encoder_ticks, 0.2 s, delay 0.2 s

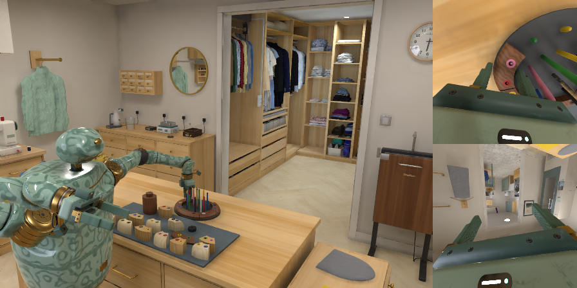R joints 53 140 -21 143 82 -22 57, 401 -354 1296, 96 6 -29, -12 97 -21, 110. L joints 61 92 -75 58 -102 84 -23, 295 745 896, 1 2 -100, 61 -79 -1, 52. Torso joints 311. Base. Camera 767 -1070 1671, -16 96 -23, 99 17 1
2653,3645,1812,3679,2984,1798,2696,110,2738,3099,1196,2711,890,3006,1790,52,311,0,0,2048

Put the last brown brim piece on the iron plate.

2653,3645,1812,3679,2984,1798,2697,110,2737,3104,1195,2717,893,3004,1792,52,311,0,0,2048
